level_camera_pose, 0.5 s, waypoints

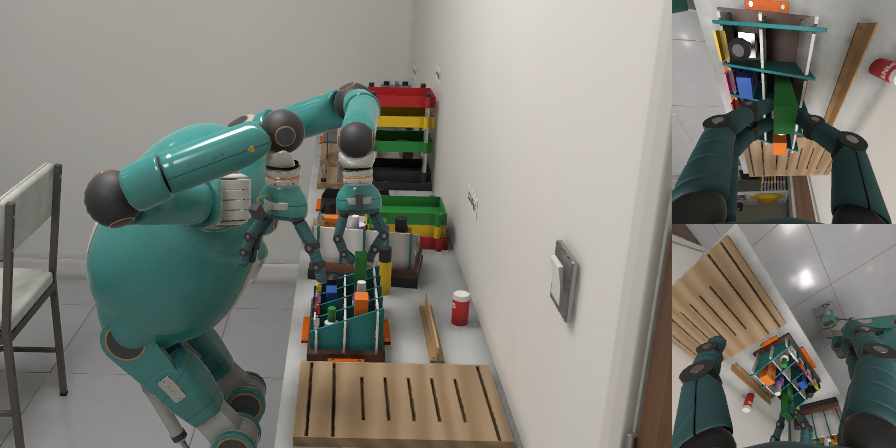R -80 539 1328, 0 100 0, -87 0 50, 126, tips 0 -75 145, 12 74 146, -12 74 146. L 62 613 1571, 6 99 -15, 100 -6 1, 19, tips 0 19 145, 12 -17 147, -12 -18 146. Base. Camera 754, 1 33 94, 100 -2 0
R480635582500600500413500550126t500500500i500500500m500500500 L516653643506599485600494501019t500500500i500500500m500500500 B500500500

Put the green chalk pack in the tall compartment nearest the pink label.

L516663643506599485600494501005t500491497i500509498m500508497
